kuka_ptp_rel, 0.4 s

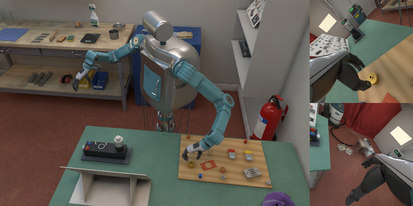R joints 29 47 -16 118 40 -90 31, 472 -315 249, 0 0 -100, 100 0 0, 96, tips 15 -12 123, 21 106 124, 4 106 125. L joints -43 28 52 109 84 -77 -70, 169 489 87, 0 0 -100, -82 58 0, 46, tips 15 -16 125, 24 -77 126, 7 -77 125. Torso joints 447. Base. Camera 866 1157 1283, -43 -64 -64, -83 56 -1

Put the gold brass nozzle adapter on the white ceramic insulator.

L: PTP_REL {A1 1.71, A2 -0.78, A3 -3.01, A4 -3.79, A5 -1.46, A6 2.04, A7 -3.29}
L: GRIP(45.8)
